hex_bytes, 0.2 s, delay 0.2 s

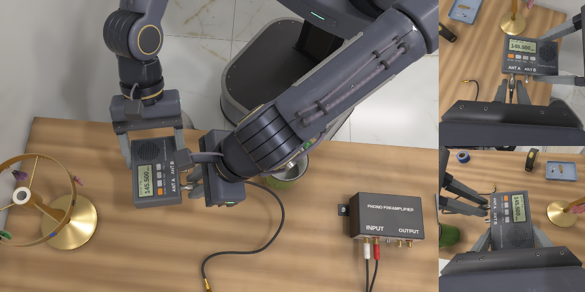R -108 694 238, 7 81 -59, -99 0 -12, 80. L -36 689 186, -46 88 -5, -12 0 99, 19. Camera 815, 1 94 35, 100 -1 0

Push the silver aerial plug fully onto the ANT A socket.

8008008008008008005D47F180380180683A800D32
